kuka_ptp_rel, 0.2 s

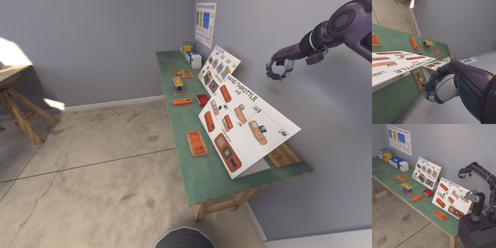R joints 117 43 -98 67 103 -64 -28, 634 -237 336, 27 -20 -94, 69 72 5, 24, tips 13 20 105, 20 56 105, 5 57 105, -8 36 48, -18 35 44. Torso joints 653. Base. Camera 131 11 528, 71 12 -70, 17 -99 0

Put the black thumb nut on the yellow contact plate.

PTP_REL {A1 2.03, A2 -2.48, A3 -0.04, A4 0.67, A5 -1.28, A6 -0.33, A7 4.71}
GRIP(9.2)
SET_thumb({thumb_x 0.1, thumb_y -1.0, thumb_z 0.2})
SET_middle({middle_x 0.1, middle_y 1.2, middle_z 0.4})
SET_ring({ring_x 0.1, ring_y 0.4, ring_z 1.0})
